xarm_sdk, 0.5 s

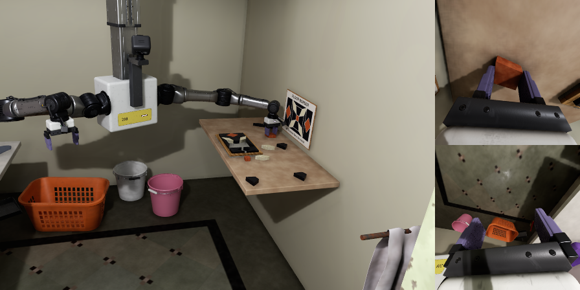R 379 -492 1047, 0 0 -100, 0 -100 0, 94. L 433 781 848, 0 0 -100, -27 -96 0, 47. Base. Camera 1777 -921 1636, -68 63 -39, 66 75 6
right.set_servo_cartesian([378.7, -492.3, 1046.6, 179.9, 0.0, 0.1])
right.set_gripper_position(850)
left.set_servo_cartesian([432.6, 780.9, 847.8, 179.8, -0.1, -15.6])
left.set_gripper_position(421)
base.move(0.0, 0.0, 0.0)

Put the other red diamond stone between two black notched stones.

left.set_servo_cartesian([433.8, 776.9, 868.1, 179.8, -0.1, -15.1])
left.set_gripper_position(337)
base.move(0.2, -0.1, 0.0)
